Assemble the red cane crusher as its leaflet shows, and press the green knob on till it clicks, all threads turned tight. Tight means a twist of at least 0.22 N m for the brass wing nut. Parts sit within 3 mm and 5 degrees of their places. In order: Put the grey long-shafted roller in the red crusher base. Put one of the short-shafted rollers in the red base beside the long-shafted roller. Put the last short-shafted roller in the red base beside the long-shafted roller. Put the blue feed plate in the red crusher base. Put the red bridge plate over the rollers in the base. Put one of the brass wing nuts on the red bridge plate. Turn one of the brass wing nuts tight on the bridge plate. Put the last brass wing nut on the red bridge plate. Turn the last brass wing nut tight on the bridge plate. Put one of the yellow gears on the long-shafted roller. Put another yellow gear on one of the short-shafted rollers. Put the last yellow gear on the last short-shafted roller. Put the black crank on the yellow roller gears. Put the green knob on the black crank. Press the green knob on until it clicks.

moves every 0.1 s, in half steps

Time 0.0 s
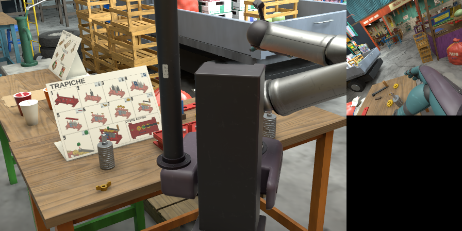C522 R579577583482549586598498522096t515488623i521606624m504606625r487607622l472604602e610559459

hold
B501498502
B503492509
R500500500 B507483518
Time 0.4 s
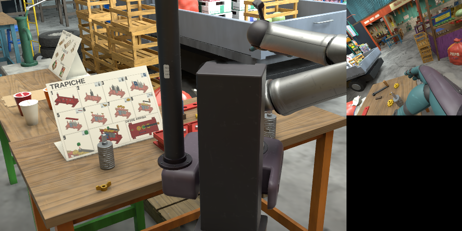C522 R579577584481549585597498523096t515488623i521606624m504606625r487607622l472604602e612559460

B511474528
B515466537
B518460545
B522453552
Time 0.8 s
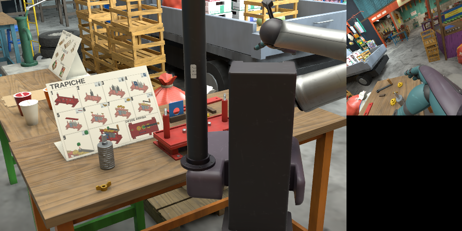C522 R584577590472548583594498534096t515488623i521606624m504606625r487607622l472604602e628559469

B525448558
B527443564
B529439569
B531436572
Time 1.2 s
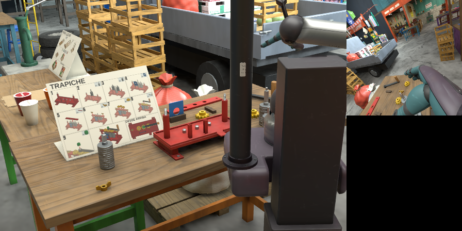C522 R590577600457548576586498551096t515488623i521606624m504606625r487607622l472604602e654559489

B532435574
B532434574
B532435574
B531436573
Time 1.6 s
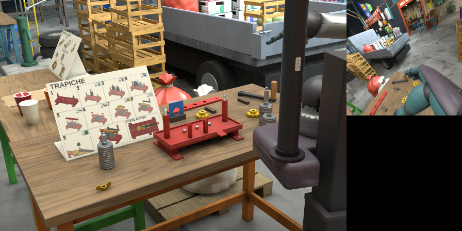C522 R594577613443548567575498566096t515488623i521606624m504606625r487607622l472604602e681559519

B530439570
B527442566
B525446560
B522452554
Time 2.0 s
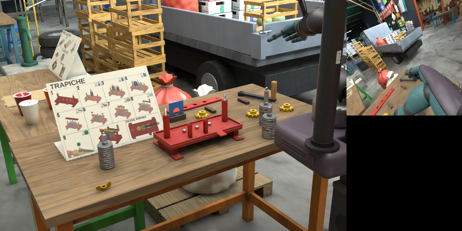C522 R595577627430548553560498580096t515488623i521606624m504606625r487607622l472604602e698559550

B519458547
B516465539
B512472531
B508481521
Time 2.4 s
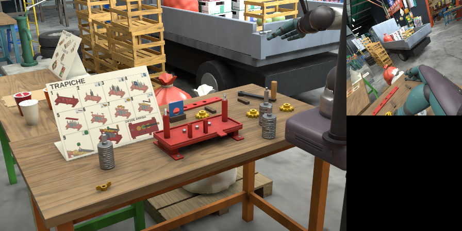C522 R594577634425549545551498586096t515488623i521606624m504606625r487607622l472604602e706559571

B504489512
hold
hold
hold
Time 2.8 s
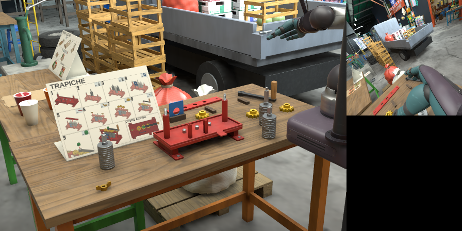C522 R594577634425549544549498587096t515488623i521606624m504606625r487607622l472604602e707559574

hold
hold
hold
Rr500499500
Ri501500500m501500500r500482501l500495503
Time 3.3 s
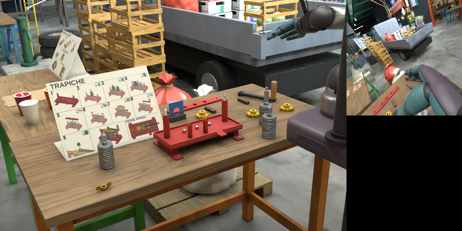C522 R594577635425548544550498587096t515488623i521606624m504606625r487606622l472604602e707559574

Ri502500500r501452490l503467506
Ri502500500m502500500r502439461l507440489
Rr502458450l507444459
Rr501484463l502473455
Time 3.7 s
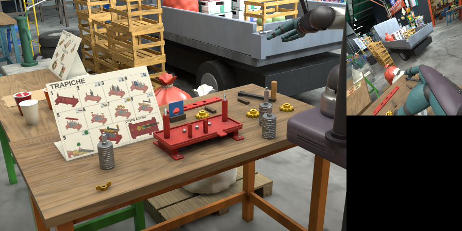C522 R594577635425548544550498587096t515488623i523605624m506606625r489546596l477553600e707559574

Rr501498482l501496474
Rl500501493
R500502500t500504501i500494501m500495500r500500495l501500496
R507512504499496496500t500512501i500485501m500488500e510528513
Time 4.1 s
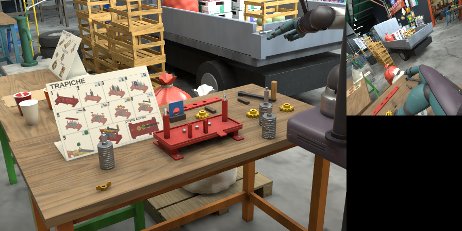C522 R594577635425549544550498587096t515489623i523604625m506605625r490540567l479539562e707559574

R514528512494492491500t500512501m500488500e519558529
R525556520492486486500t500506500i501496500m500490500e529608547
R529582527489482480500t500505500i501498500l500500499e533618537
R531604529489478477500t500510501i500495500m500496500
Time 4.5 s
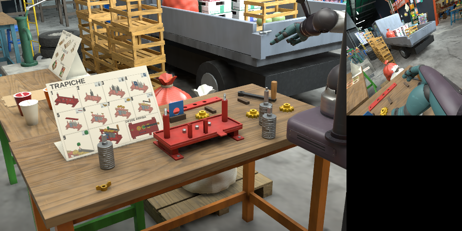C522 R598585637425555538544498590076t515500624i524592626m506591625r490540566l479539560e711573580

R528614529489476474500t500503500i500498500m500499500
R526620527488476473500
R524620527489476472500
R521622527489476472500e511546492
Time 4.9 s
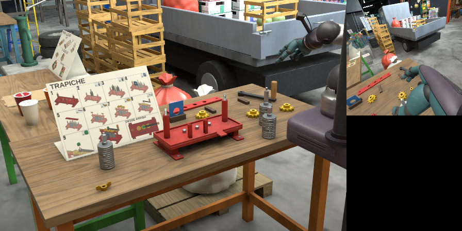C522 R602604641430568524531499595071t515504624i524590626m506590625r490540566l479539560e715585578

R517622526492474472500e504542501
R509622524492476472500e498532516
R504616521493476473500e491524525
R495602515495480474500
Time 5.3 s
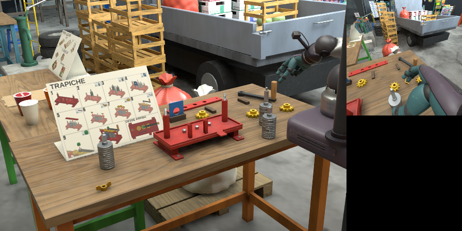C522 R605624645439579511517500599071t515503624i524590626m506590625r490540566l479539560e715592579

R488578511498484480500e485492537
R489550505499490487500e488484528
hold
hold
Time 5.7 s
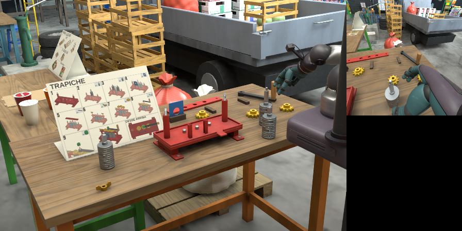C522 R603635646445584505509500600071t515503624i524590626m506590625r490540566l479539560e714590584

hold
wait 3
R500498497
hold
hold
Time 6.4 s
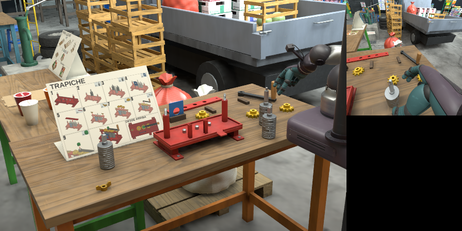C522 R603635646446584505509500600071t515503624i524590626m506590625r490540566l479539560e714590584

R499498499
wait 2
R494518508500498500500
R488538517500496500500
R481556524500494500500e487542535
